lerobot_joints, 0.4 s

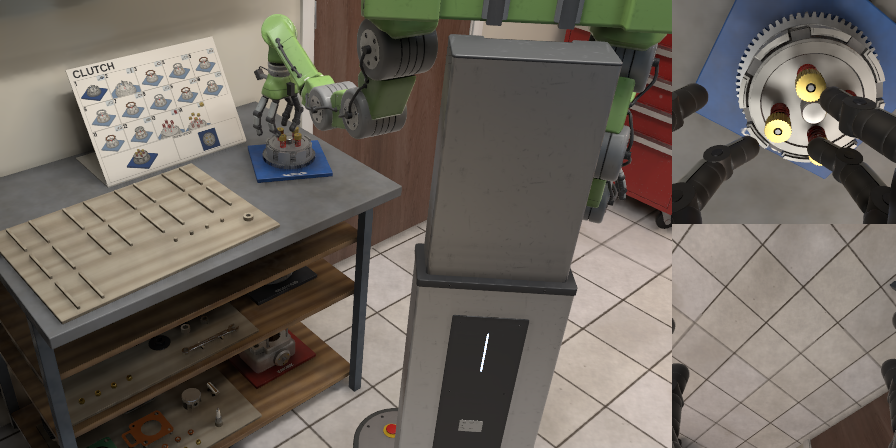R joints 20 -32 52 99 105 165 -5, 349 -297 85, 0 0 -100, 0 100 0, 126, tips 18 -74 147, 18 74 147, -18 74 147, -18 -74 147. L joints 31 23 35 51 126 140 -127, 535 467 114, 0 0 -100, 75 -66 0, 67, tips 18 29 147, 18 -54 147, -18 -24 147, -18 24 147. Torso joints 747. Base. Camera -1206 246 976, 83 3 -55, 6 -100 3
{"right_j1.pos": 20.4, "right_j2.pos": -32.4, "right_j3.pos": 51.8, "right_j4.pos": 98.8, "right_j5.pos": 105.1, "right_j6.pos": 164.6, "right_j7.pos": -5.3, "right_grip.pos": 100, "right_thumb_x.pos": 18.4, "right_thumb_y.pos": -73.8, "right_thumb_z.pos": 146.7, "right_index_x.pos": 18.4, "right_index_y.pos": 73.7, "right_index_z.pos": 146.7, "right_middle_x.pos": -18.4, "right_middle_y.pos": 73.6, "right_middle_z.pos": 146.7, "right_ring_x.pos": -18.4, "right_ring_y.pos": -73.6, "right_ring_z.pos": 146.7, "left_j1.pos": 30.6, "left_j2.pos": 23.0, "left_j3.pos": 35.0, "left_j4.pos": 51.1, "left_j5.pos": 125.5, "left_j6.pos": 140.5, "left_j7.pos": -126.6, "left_grip.pos": 53, "left_thumb_x.pos": 18.4, "left_thumb_y.pos": 28.7, "left_thumb_z.pos": 146.6, "left_index_x.pos": 18.4, "left_index_y.pos": -53.9, "left_index_z.pos": 146.7, "left_middle_x.pos": -18.4, "left_middle_y.pos": -23.9, "left_middle_z.pos": 146.5, "left_ring_x.pos": -18.4, "left_ring_y.pos": 24.1, "left_ring_z.pos": 146.8, "t1.pos": 746.9, "forward.pos": 0.0, "left.pos": 0.0, "turn_left.pos": 0.0}

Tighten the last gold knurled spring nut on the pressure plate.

{"right_j1.pos": 20.4, "right_j2.pos": -32.4, "right_j3.pos": 51.8, "right_j4.pos": 98.8, "right_j5.pos": 105.1, "right_j6.pos": 164.6, "right_j7.pos": -5.3, "right_grip.pos": 100, "right_thumb_x.pos": 18.4, "right_thumb_y.pos": -73.8, "right_thumb_z.pos": 146.7, "right_index_x.pos": 18.4, "right_index_y.pos": 73.6, "right_index_z.pos": 146.7, "right_middle_x.pos": -18.4, "right_middle_y.pos": 73.6, "right_middle_z.pos": 146.7, "right_ring_x.pos": -18.4, "right_ring_y.pos": -73.6, "right_ring_z.pos": 146.7, "left_j1.pos": 29.9, "left_j2.pos": 22.0, "left_j3.pos": 35.6, "left_j4.pos": 52.3, "left_j5.pos": 124.6, "left_j6.pos": 142.0, "left_j7.pos": -123.0, "left_grip.pos": 35, "left_thumb_x.pos": 18.4, "left_thumb_y.pos": 24.6, "left_thumb_z.pos": 146.5, "left_index_x.pos": 18.4, "left_index_y.pos": -34.8, "left_index_z.pos": 146.7, "left_middle_x.pos": -18.4, "left_middle_y.pos": -24.3, "left_middle_z.pos": 146.6, "left_ring_x.pos": -18.4, "left_ring_y.pos": 24.4, "left_ring_z.pos": 146.8, "t1.pos": 746.9, "forward.pos": 0.0, "left.pos": 0.1, "turn_left.pos": 0.0}
